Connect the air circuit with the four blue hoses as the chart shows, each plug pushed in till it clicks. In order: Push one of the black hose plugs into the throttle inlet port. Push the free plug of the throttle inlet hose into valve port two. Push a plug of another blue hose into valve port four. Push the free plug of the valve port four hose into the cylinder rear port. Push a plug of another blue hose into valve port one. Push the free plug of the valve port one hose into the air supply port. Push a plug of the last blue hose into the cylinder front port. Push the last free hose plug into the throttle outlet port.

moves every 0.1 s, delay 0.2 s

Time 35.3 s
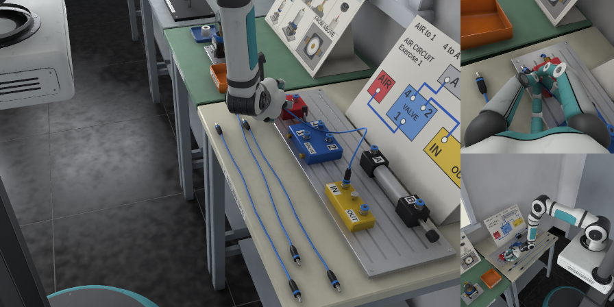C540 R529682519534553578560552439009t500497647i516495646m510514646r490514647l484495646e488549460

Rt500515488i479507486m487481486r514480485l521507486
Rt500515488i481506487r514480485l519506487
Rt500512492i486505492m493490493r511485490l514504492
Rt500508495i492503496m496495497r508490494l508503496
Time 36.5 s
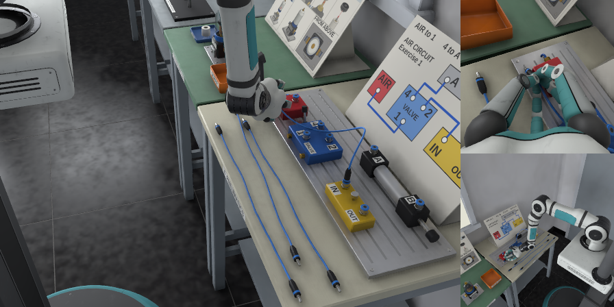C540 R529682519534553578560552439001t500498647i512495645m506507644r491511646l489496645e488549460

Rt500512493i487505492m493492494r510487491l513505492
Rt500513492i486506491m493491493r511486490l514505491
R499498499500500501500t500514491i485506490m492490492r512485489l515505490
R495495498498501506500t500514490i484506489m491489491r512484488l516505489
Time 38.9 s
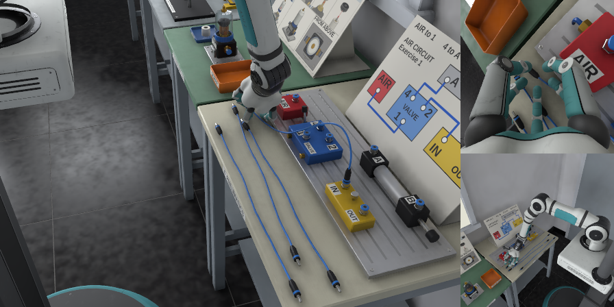C540 R517688521493579561509562422042t500471646i526492647m517524647r483523647l474492647e485545463

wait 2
R497499503500494500500
R494500507499488499500
R493500509498486499500
R493500509498486500500
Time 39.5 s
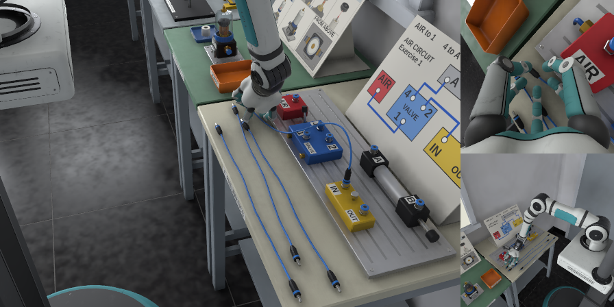C540 R516688522491579561511562422040t500472647i526491647m517523647r483523646l473492647e485545464

R494501508499487500500
R495502507499488499500
R498501504499492499500
R499500501500497500500
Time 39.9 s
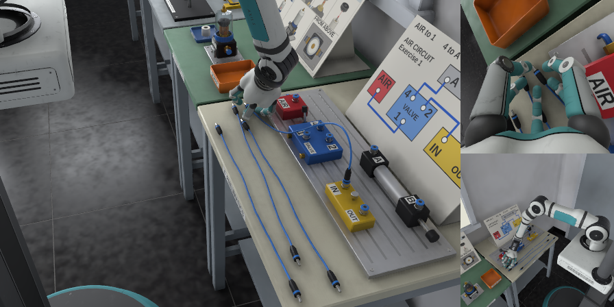C540 R513689526479580556528560425040t500472647i526491647m516523647r483523646l473492647e484548466

Rm503500500
R500499499
Rt500502500i498501500m501499501r501499500l502500500
R500500500t500505500i495502500m499497501r503496500l505501500
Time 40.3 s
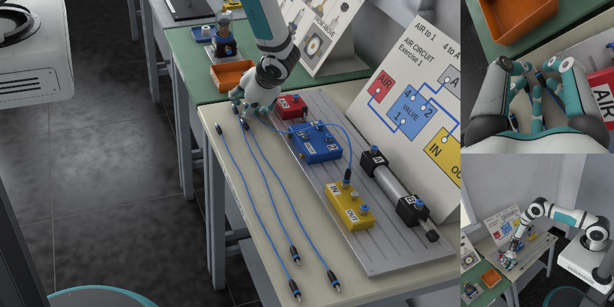C540 R513689527476581554533559426038t500472647i526491647m514522646r483522646l473492647e484550467

R500501500t500505500l505502500
R500501500t500505500i495502500m498496500r503496500l505502500
R500501500t500505500i495502500m498496500r503496500l506502500
Rt500501500i499500500m500499500r501500500l502500500
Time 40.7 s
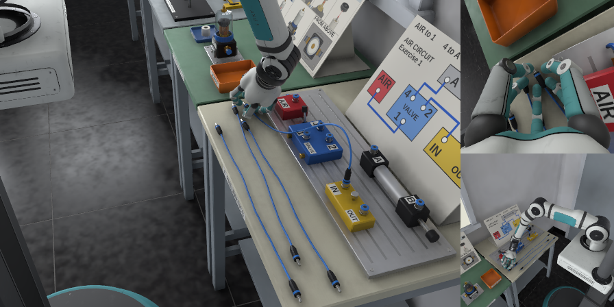C540 R513690527476581554533559426030t500477647i522493647m513519647r486519646l477493647e484550467

R499500499t500502499i496501498m498497498r503498498l504501498
hold
Rt500503499i495501498m497496498r504497498l504502498
Ri497501499
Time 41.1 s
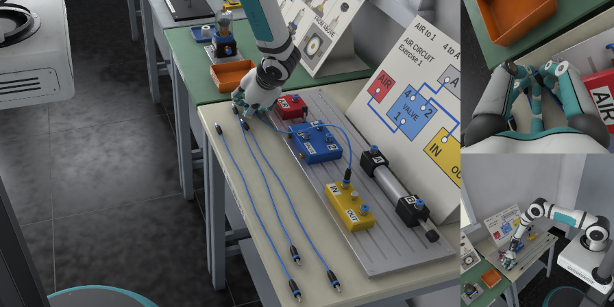C540 R513690527476581554533559426024t500480646i518494646m512515646r487516646l482494646e484551467

Rm497498499
hold
hold
R498499498500496500500t500499500i502499501m498501500r502500500l499499500
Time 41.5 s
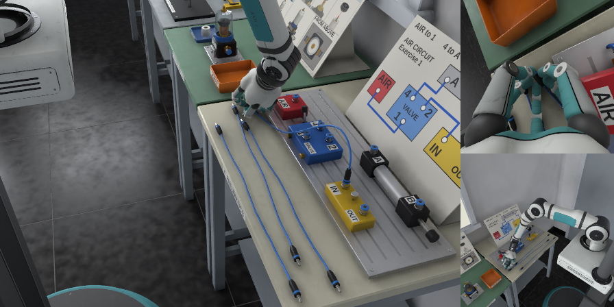C540 R513690527476581554533559426020t500483645i515495644m512513645r487515645l485496645e484551467

R498499498499492500500t500494501i506498502m501505501r499504501l494498502
R498499498499490499500t500491501i510497502m503508501r497506501l490496502
R498499499499489499500t500492501m503508501r497507501l491497502
R499500499500493500500m504508501r498507501
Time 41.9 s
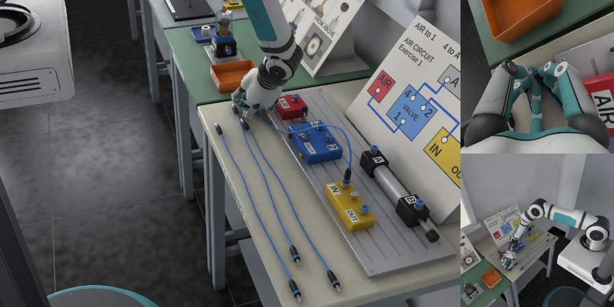C540 R512690527472581551539558429025t500479646i518494646m512515646r486516646l482494646e484552468

R500500499500497500500i503499500m506507502r498506501l497499500
R499499502m507507502r498506502
R497498505m507507503r498506502
R497498505m508506502r498506502
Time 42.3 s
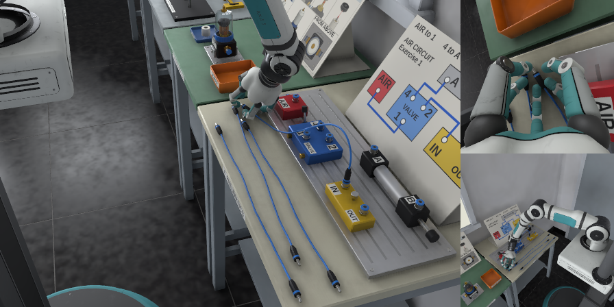C540 R512690527468582548546557432033t500473647i525492646m512519645r485520645l475492647e484553468

Rm507505502
Rm507504502
Rm507503502
Rt500501500m506502502r499502501l501500500
R500501499t500505500i496501500m501497501r501497500l504501500
R501503498m500496500r504493500l505502500
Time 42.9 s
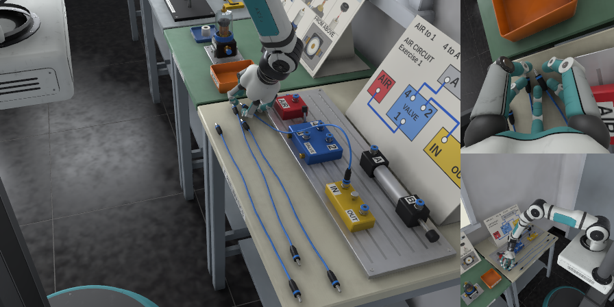C540 R511689528468582548545557432039t500473647i526492646m514523646r484523646l474492647e483552469

R501503498t500505500i496501500m499495500r502496500l505502500
R500503497t500505500i496502500m498497500r503497500l505502500
Ri496502500m498498501r500501500l504501500
Rt500501499i498501499m499501500r502500500l502501499
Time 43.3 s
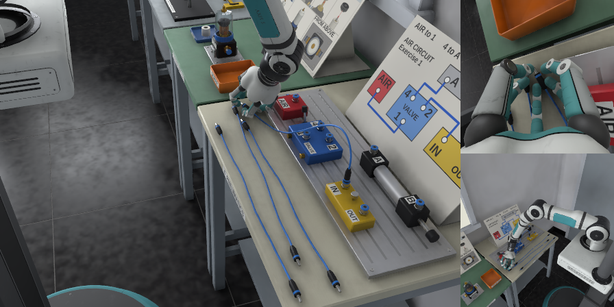C540 R511690528468582548546557432027t500479647i522493646m513517646r486517646l479493647e483553469

Rt500501499i497501498m498499499r503499499l503501498
Rt500501499
Rt500503499i497501499m497498499r504498499l504501499
Rm497499499l503501499
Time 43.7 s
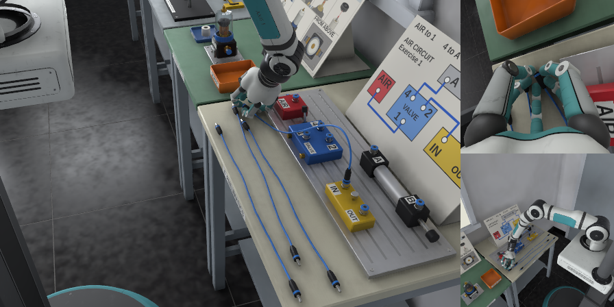C540 R511691528468582548546557432022t500481646i518494645m513515645r487515645l483495645e484554469

hold
R500493498501501498500
R501485497503502496500
R502481497505504493500
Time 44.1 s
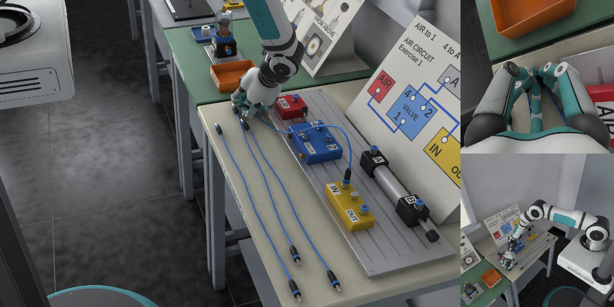C540 R511691528469582548546557432019t500484645i516495645m513514645r488514645l486495644e484554469

R503483496507506489500
R504486495508507487500
R505487494508507487500
R506488494508507487500
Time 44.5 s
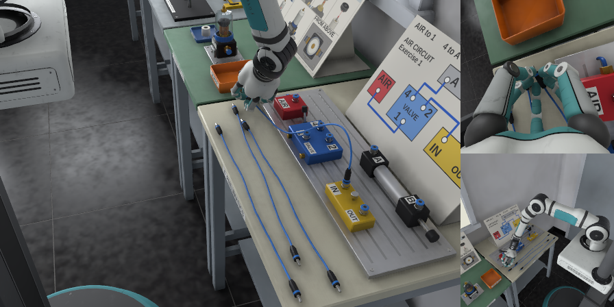C540 R513683527483581556548557433019t500484645i516495645m513514645r488514645l486496644e483544467

R507490493508507487500
R508493492508507487500
R510495491508507486500
R511497491508507486500
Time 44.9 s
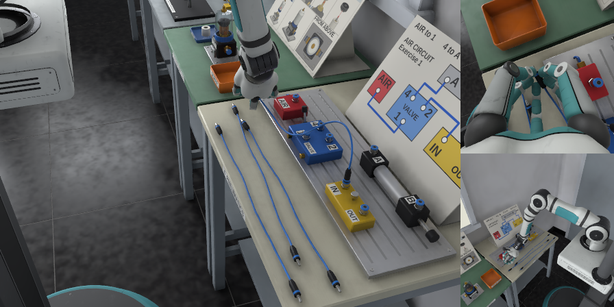C540 R517679525505575566552555435019t500484645i516495645m513514645r488514645l486496644e482537465

R512498491508507486500
R512499491508507486500
R510501491508507487500
R507500494505505491500
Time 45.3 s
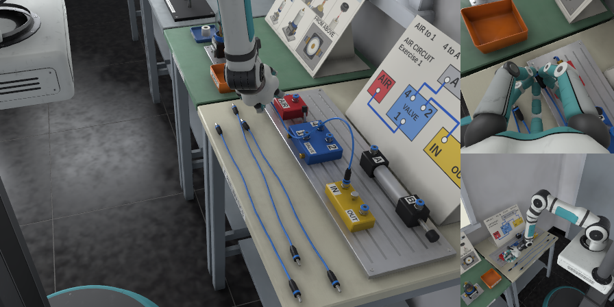C540 R522678521526563573556551435019t500484645i516495645m513514645r488514645l486496644e484539464

hold
hold
hold
hold
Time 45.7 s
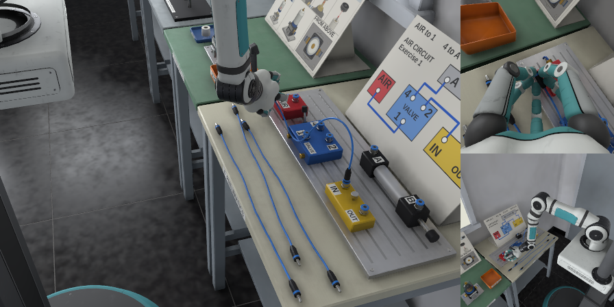C540 R525678519537556574558549435019t500484645i516495645m513514645r488514645l486496644e485543463

hold
R504505499503498500500
R508509499504496501500
R507508499503497501500t500498501i501499501m498501500r502501500l498499501
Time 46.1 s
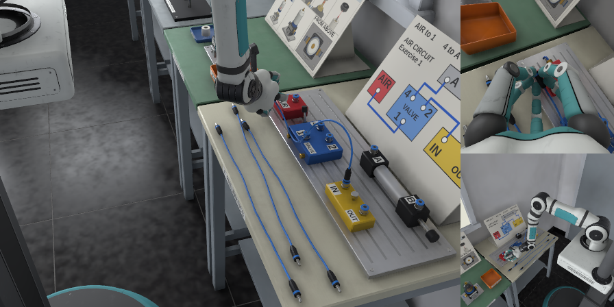C540 R525678520536556575558549435019t500484645i516495644m513514645r488514645l486496644e485543464

R504504500t500495502i504498502m499503501r500503501l495498502
R502502500t500494501i506498502m501504501r499505501l493498502
R502502499m500505501l494498501
R502502499t500497500m500505501r499504501
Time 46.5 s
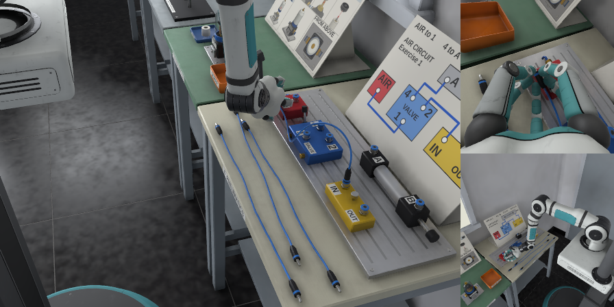C540 R528681520533553578560552439023t500481646i518494646m513515646r487515646l483494646e487549461

Rm500502500
hold
Rm500501501r501501500
hold
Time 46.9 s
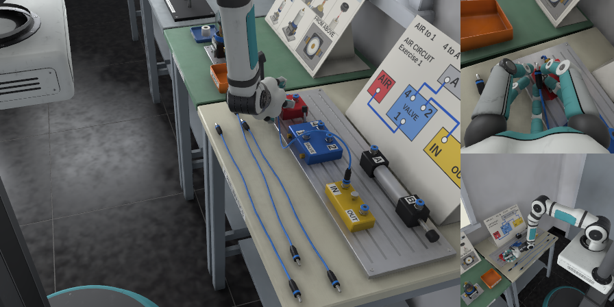C540 R529682520533553578560552439029t500477646i522493647m514518646r486518646l479493646e487550461

Rm500502501
Rr501502500
hold
hold
Rr502502501
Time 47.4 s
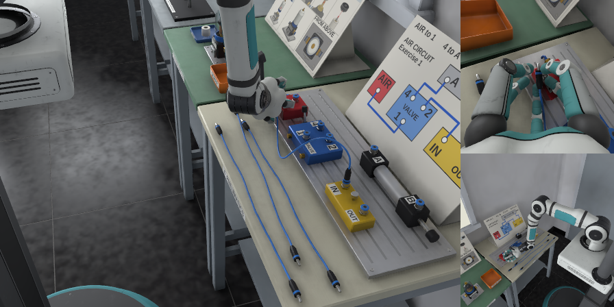C540 R529682520533553578560552439030t500477646i522493647m514518646r486518646l478493646e487550461

hold
Rm499503501
Rt500501500i498501500m498500500r502500500l501500500
Rt500505500i495502500m496497500r504497500l504501500
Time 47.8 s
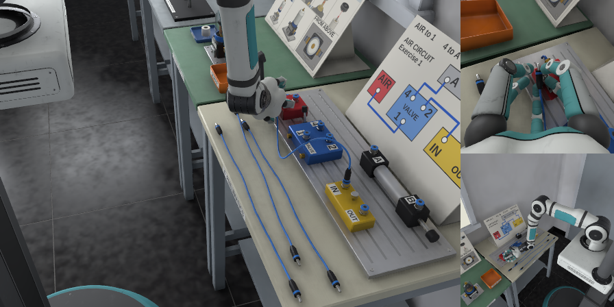C540 R529682520533553578560552439030t500477646i522493647m514518647r486518647l478493646e487550461

Rm496496500r504496500
Rt500505500i495501500m496496500r504496500l504501500
Rt500501500i498500499m498499499r503499499l501500500
Rt500508496i487504493m491490493r510489493l512504494
